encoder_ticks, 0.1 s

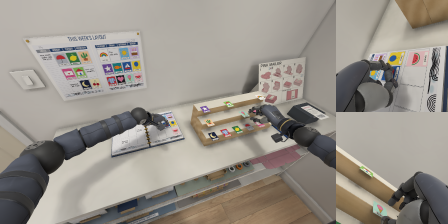R joints -26 71 13 95 -13 8 83, 549 -512 143, 66 10 -74, 73 11 67, 10, tips 15 29 124, 15 65 126, 7 43 74, -10 41 66, -22 40 59. L joints 68 16 -85 75 55 -46 23, 616 -39 33, 3 -2 -100, -74 67 -3, 0, tips 33 -78 94, 29 -110 122, 6 -41 64, -10 -37 59, -22 -38 54. Torso joints 667. Base. Head -9 42. Camera 133 -13 606, 73 -11 -67, -15 -99 0
1754,2856,2200,3123,1897,2142,2996,10,15,29,124,15,65,126,7,43,74,-10,41,66,-22,40,59,2818,2236,1085,2902,2678,1519,2309,0,33,-78,94,29,-110,122,6,-41,64,-10,-37,59,-22,-38,54,667,0,0,2048,1947,2527

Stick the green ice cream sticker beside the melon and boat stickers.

1808,2838,2153,3103,1890,2149,2981,10,15,30,124,15,65,126,7,43,74,-10,41,66,-22,40,59,2819,2239,1085,2907,2679,1517,2309,0,32,-78,95,29,-110,122,6,-41,64,-10,-37,59,-22,-38,55,667,0,0,2048,1947,2527
